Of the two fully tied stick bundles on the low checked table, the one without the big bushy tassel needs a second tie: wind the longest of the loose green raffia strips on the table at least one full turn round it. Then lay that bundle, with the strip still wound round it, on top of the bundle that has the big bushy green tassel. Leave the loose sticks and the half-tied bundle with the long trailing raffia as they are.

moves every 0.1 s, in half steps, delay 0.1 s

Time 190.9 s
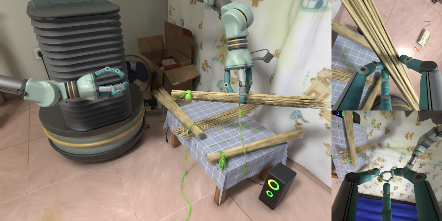C534 R461582418592505539517406471038t500473647i523514646m477513646e345545386 L559584399507592463479465409028t500541647i508490647m492490647e536514487

R532520492502502507500 L467386510509586497500
R533518490502500507500 L463396511508586496500
R531520489504500508500 L461400510508586496500
R530518491504500506500 L458404511506586496500
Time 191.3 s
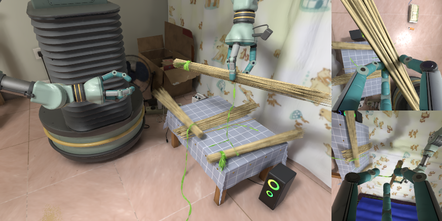C534 R466586417592508539521407470038t500473647i523514646m477513646e351546386 L554567401492594468439470427028t500541647i508490647m492490647e538503488

R532520492504502506500 L456406513506586494500
R532518492503502505500 L453412514506586494500
R532518492502502507500 L448420516506586494500
R532518492502500507500 L441432520504586493500
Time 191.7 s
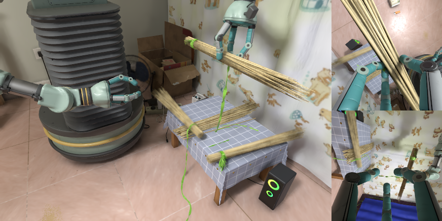C534 R471590415592510538524408467038t500473647i523514647m477513646e357546386 L547553403482596477411475462028t500541647i508490647m492490647e537494485

R532518492504500508500 L433444524503586492500
R533518490504500508500 L427456528501586492500
R532520492504502508500 L424464532499586491500
R531520489504502508500 L421470535499586491500
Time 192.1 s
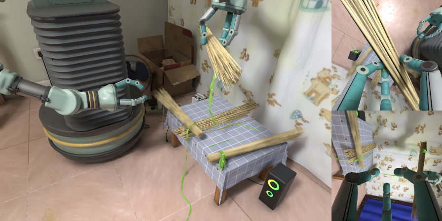C534 R477593414591513539527410466038t500473647i523514646m477513646e364546386 L537545407478597488402479507028t500541647i508490647m492490647e537487484

R532518492502502507500 L419474534498586493500
R531518489502500507500 L422476533498582493500
R532518492502500507500 L427482528499576496500
R532518492504500508500 L434486526499568496500
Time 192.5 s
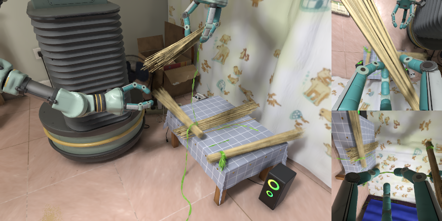C534 R482597412591516538531412464038t500473647i523514647m477513646e370546387 L524541413480598497415484550028t500541647i508490647m492490647e536483485

R532518492 L442490523499562497500
R530516493504502506500 L449492521499554497500
R526514492503502505500 L454494518498546499500
R521512494503502505500 L461496514500538500500
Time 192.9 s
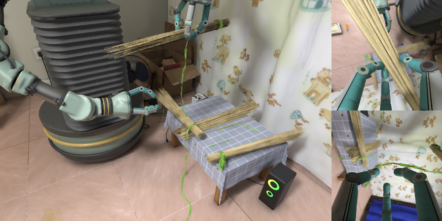C534 R487600411590518539534414462038t500473647i523514647m477513646e377546389 L515540416482598503437486576028t500541647i508490647m492490647e536480485

R516510495501500504500 L468496513500532500500
R512508496 L476496509500524500500
R509502497501500503500 L481496506500518500500
L488496504
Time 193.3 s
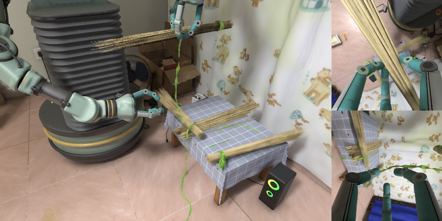C534 R490602410590520539536415462038t500473647i523514647m477513646e382546390 L511540418482598506451486586028t500541647i508490647m492490647e535479484

R502498501
hold
hold
hold
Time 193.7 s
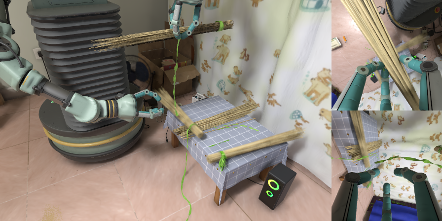C534 R491603410590520538536415461038t500473647i523514647m477513646e383546391 L510540419482598506454486587028t500541647i508490647m492490647e535479484

hold
R497496501
L498498499
hold
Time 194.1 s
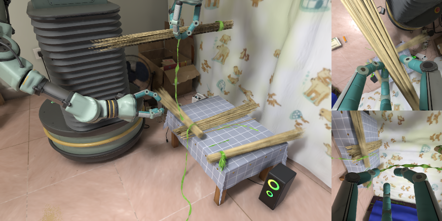C534 R491603410590521538536415461038t500473647i523514647m477513646e383546391 L510540419482598506454486587028t500541647i508490647m492490647e535479484

hold
hold
hold
hold
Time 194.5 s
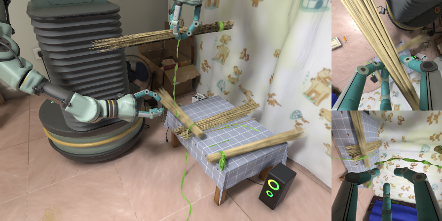C534 R491603410590521538536415461038t500473647i523514647m477513646e383546391 L510541418482598506453486587028t500541647i508490647m492490647e535479484

hold
hold
hold
hold
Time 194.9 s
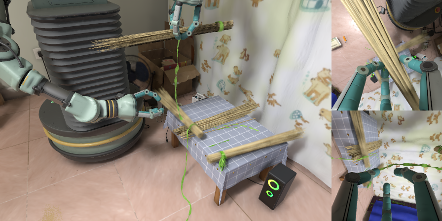C534 R491603410590521538536415461038t500473647i523514646m477513646e383546391 L510541418482598506453486587028t500541647i508490647m492490647e535479483

hold
hold
hold
hold
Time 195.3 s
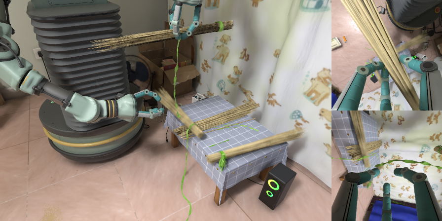C534 R491603410590521538536415461038t500473647i523514647m477513646e383546391 L510541418482598506453486587028t500541647i508490647m492490647e535479483

hold
hold
hold
hold
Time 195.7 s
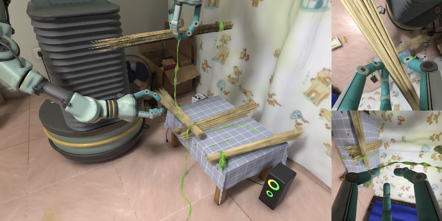C534 R491603410590521538536415461038t500473647i523514647m477513646e383546391 L510541418482598506453486587028t500541647i508490647m492490647e535479483

hold
hold
hold
hold
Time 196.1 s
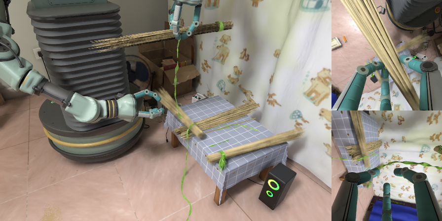C534 R491603410590521538536415461038t500473647i523514646m477513646e383546391 L510541418482598506453486587028t500541647i508490647m492490647e535479484

hold
hold
hold
hold
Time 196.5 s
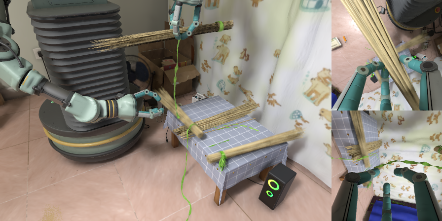C534 R491603410590521538536415461038t500473647i523514647m477513646e383546391 L510541418482598506453486587028t500541647i508490647m492490647e535479484

hold
hold
hold
hold
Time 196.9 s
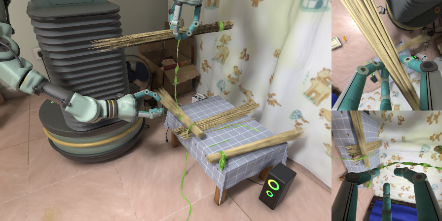C534 R491603410590521538536415461038t500473647i523514646m477513646e383546391 L510541418482598506453486587028t500541647i508490647m492490647e535479484

hold
hold
hold
hold
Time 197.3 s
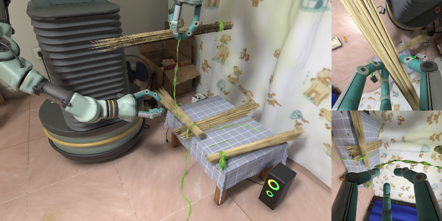C534 R491603410590521538536415461038t500473647i523514646m477513646e383546391 L510541418482598506453486587028t500541647i508490647m492490647e535479484

hold
hold
hold
hold
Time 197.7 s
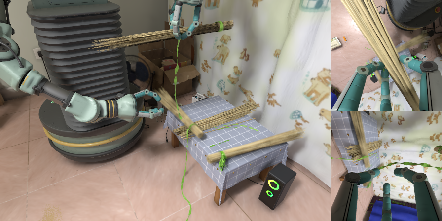C534 R491603410590521538536415461038t500473647i523514646m477513646e383546391 L510541418482598506453486587028t500541647i508490647m492490647e535479484

hold
hold
hold
hold
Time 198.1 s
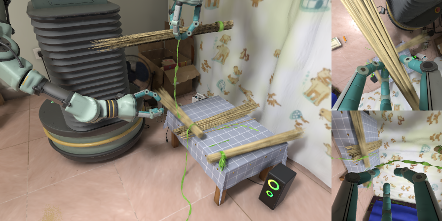C534 R491603410590521538536415461038t500473647i523514647m477513646e383546391 L510541418482598506453486587028t500541647i508490647m492490647e535479484

hold
hold
hold
hold
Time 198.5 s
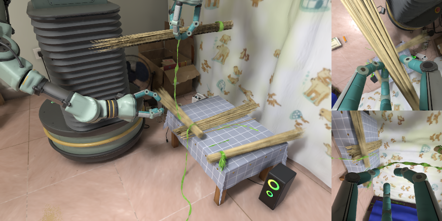C534 R491603410590521538536415461038t500473647i523514647m477513646e383546391 L510541418482598506453486587028t500541647i508490647m492490647e535479484

hold
hold
hold
hold
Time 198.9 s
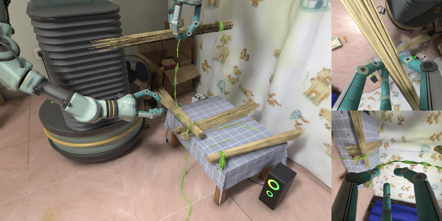C534 R491603410590521538536415461038t500473647i523514646m477513646e383546391 L510541418482598506453486587028t500541647i508490647m492490647e535479484

hold
hold
hold
hold
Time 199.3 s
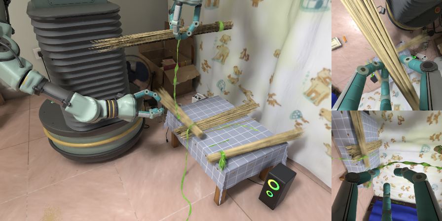C534 R491603410590521538536415461038t500473647i523514647m477513646e383546391 L510541418482598506453486587028t500541647i508490647m492490647e535479484

hold
hold
hold
hold
